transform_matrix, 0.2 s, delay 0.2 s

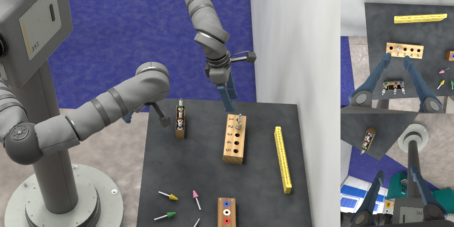R 466 -82 206, -36 33 -87, -36 -91 -20, 78. L 685 107 148, 29 6 -95, 21 -98 1, 38. Camera 999 -1017 1393, -28 60 -75, 91 42 0
right matrix: 0.861 -0.355 -0.365 0.466 -0.238 -0.914 0.328 -0.082 -0.450 -0.196 -0.871 0.206; gripper: 0.078
left matrix: 0.932 0.215 0.293 0.685 0.207 -0.977 0.056 0.107 0.298 0.009 -0.954 0.148; gripper: 0.038

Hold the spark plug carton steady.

right matrix: 0.550 -0.693 -0.467 0.518 -0.342 -0.697 0.631 -0.057 -0.762 -0.187 -0.620 0.143; gripper: 0.060
left matrix: 0.944 0.101 0.313 0.597 0.111 -0.994 -0.012 0.107 0.310 0.046 -0.950 0.146
